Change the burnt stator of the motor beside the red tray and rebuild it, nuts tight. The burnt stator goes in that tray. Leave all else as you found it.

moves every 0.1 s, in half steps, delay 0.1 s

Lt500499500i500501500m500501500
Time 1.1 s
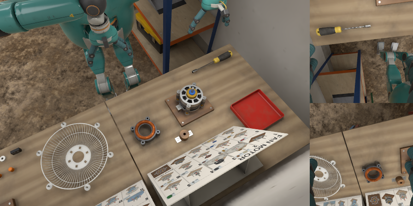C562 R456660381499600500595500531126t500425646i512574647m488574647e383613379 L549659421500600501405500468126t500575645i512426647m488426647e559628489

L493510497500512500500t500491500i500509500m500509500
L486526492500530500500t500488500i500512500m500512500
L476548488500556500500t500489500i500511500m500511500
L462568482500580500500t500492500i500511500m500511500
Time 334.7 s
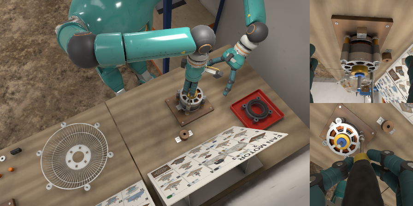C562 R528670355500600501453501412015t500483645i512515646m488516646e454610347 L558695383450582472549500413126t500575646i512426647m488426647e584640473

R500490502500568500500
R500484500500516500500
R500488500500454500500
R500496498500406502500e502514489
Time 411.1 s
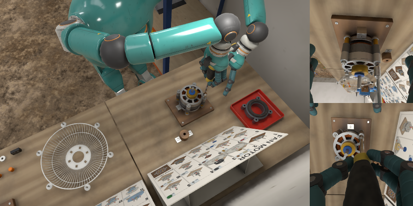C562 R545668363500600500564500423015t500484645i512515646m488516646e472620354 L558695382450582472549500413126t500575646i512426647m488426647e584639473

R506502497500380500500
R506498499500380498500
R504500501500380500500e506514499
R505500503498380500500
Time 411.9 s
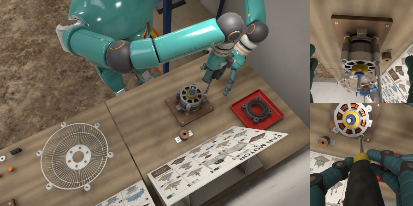C562 R547667363500600500561500579015t500484645i512515646m488516646e475625354 L558695383450582472549500413126t500575646i512426647m488426647e584639473

R499500506500380500500
R499498504500380500500
R499500504500378498500e499506496
R497500505498382498500
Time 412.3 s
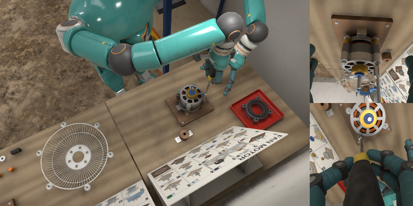C562 R547668365500600500477500597015t500484645i512515646m488516646e476628353 L558695382450582472549500413126t500575646i512426647m488426647e584640473

R496498503498402500500
R496498503500422500500
R498500502500446500500
R498500500500464500500
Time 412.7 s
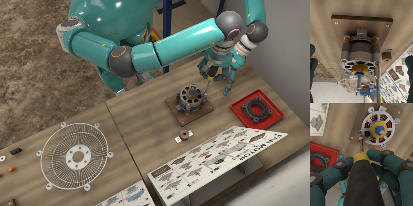C562 R547667365500600500417500556015t500484645i512515646m488516646e476629352 L558695383450582472549500413126t500575646i512426647m488426647e584640473

R500500500500482500500
hold
hold
hold
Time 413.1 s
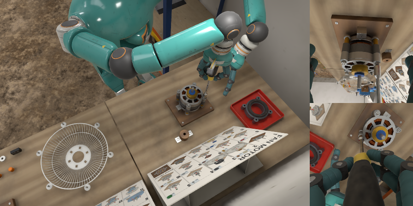C562 R547668365500600500409500541015t500484645i512515646m488516646e476630352 L558695382450582472549500413126t500575646i512426647m488426647e584640473

hold
R500502502e498496500
R500506502e498494500
R500506500
R500506498
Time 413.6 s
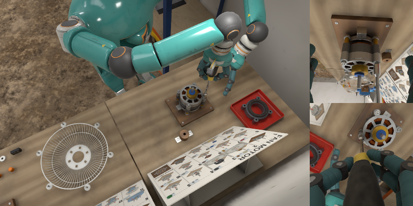C562 R547669366500600500409500541015t500484645i512515645m488516646e476629352 L558695382450582472549500413126t500575646i512426647m488426647e584639473

R500506500
R500508500
hold
Rm500482492
Rt500522490
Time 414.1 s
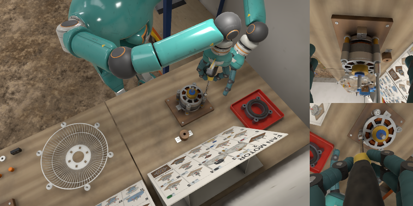C562 R546669366500600500409500541015t500484645i512515645m488516646e475629352 L558695383450582472549500413126t500575646i512426647m488426647e584640473

hold
Ri500481492
hold
R500506498
R500500498
R500496498
R500494498
R500496500
R500500500
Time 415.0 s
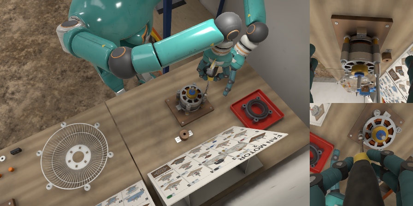C562 R546668365500600500409500541015t500484645i512515645m488516646e475629352 L558695382450582472549500413126t500575646i512426647m488426647e584640473

R500504500
R500506500
R500506500
R500504500
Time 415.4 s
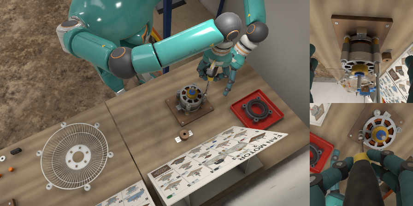C562 R546669365500600500409500541015t500484645i512515645m488516646e475630352 L558695382450582472549500413126t500575646i512426647m488426647e584640473

R500502500
hold
hold
R500500500
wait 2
R502500500500546500500
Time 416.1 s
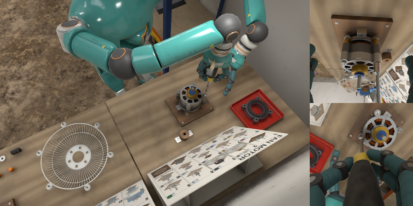C562 R547670365500600500409500541015t500484645i512515645m488516646e475630352 L558695382450582472549500413126t500575646i512426647m488426647e584640473

R504500497500592500500
R504498497500610500500e499490504
R503498495500612500500
R503500495502614500500
